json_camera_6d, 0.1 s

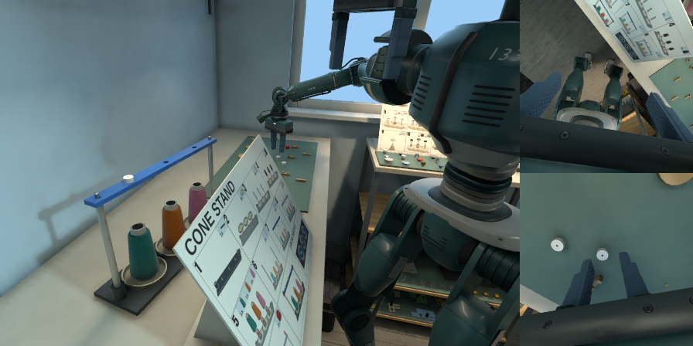R 72 -102 1207, -2 90 44, -69 -33 64, 34. L 153 -163 451, -3 91 42, -41 -40 82, 110. Base. Camera 1295, 3 -91 -42
{"right": {"position": [0.072, -0.102, 1.207], "rotation": [-0.721, 0.291, -0.628, -0.692, -0.331, 0.641], "gripper": 0.034}, "left": {"position": [0.153, -0.163, 0.451], "rotation": [-0.911, 0.150, -0.384, -0.411, -0.397, 0.821], "gripper": 0.110}, "base": [0.000, 0.000, 0.000]}

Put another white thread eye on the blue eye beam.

{"right": {"position": [0.073, -0.090, 1.210], "rotation": [-0.722, 0.290, -0.628, -0.691, -0.332, 0.642], "gripper": 0.034}, "left": {"position": [0.153, -0.163, 0.451], "rotation": [-0.911, 0.150, -0.384, -0.411, -0.397, 0.821], "gripper": 0.110}, "base": [0.000, 0.000, 0.000]}
